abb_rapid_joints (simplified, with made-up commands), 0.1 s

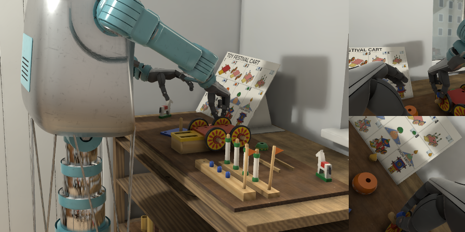R joints 66 -11 -85 60 23 -72 67, 527 111 854, 2 -9 -100, 98 17 0, 1, tips 15 35 124, 16 58 125, 7 45 63. L joints -13 34 11 115 84 -39 -5, 430 258 923, 26 -71 -65, -94 -4 -34, 89, tips 15 5 124, 21 -98 125, 4 -99 125. Torso joints 336. Base. Camera -366 -1599 1307, 38 90 -23, 92 -38 2
T_ROB_R: MoveAbsJ [66.1,-10.5,-85.3,60.4,23.1,-72.2,67.2], v10, fine, tool0;
T_ROB_R: g_MoveTo 1.0;
T_ROB_R: Set_thumb [15.1,35.4,123.8];
T_ROB_R: Set_index [15.9,57.7,125.2];
T_ROB_R: Set_middle [6.7,45.2,62.5];
T_ROB_L: MoveAbsJ [-12.8,33.7,10.6,114.7,83.7,-39.0,-5.5], v10, fine, tool0;
T_ROB_L: g_MoveTo 88.9;
T_ROB_L: Set_thumb [15.5,5.4,124.2];
T_ROB_L: Set_index [21.2,-98.4,125.0];
T_ROB_L: Set_middle [4.3,-98.7,125.4];
Set_torso [336.1];
Set_base [0.0,0.0,0.0];

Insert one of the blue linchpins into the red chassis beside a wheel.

T_ROB_R: MoveAbsJ [65.7,-10.7,-85.4,59.8,22.8,-71.6,67.3], v30, fine, tool0;
T_ROB_R: g_MoveTo 0.3;
T_ROB_R: Set_thumb [16.0,47.5,120.0];
T_ROB_R: Set_index [17.9,45.6,121.0];
T_ROB_R: Set_middle [6.6,45.1,62.4];
T_ROB_L: g_MoveTo 88.8;
T_ROB_L: Set_thumb [15.6,5.1,124.3];
T_ROB_L: Set_index [21.1,-99.1,125.0];
T_ROB_L: Set_middle [4.5,-99.2,125.5];
Set_base [-0.2,-0.2,0.0];
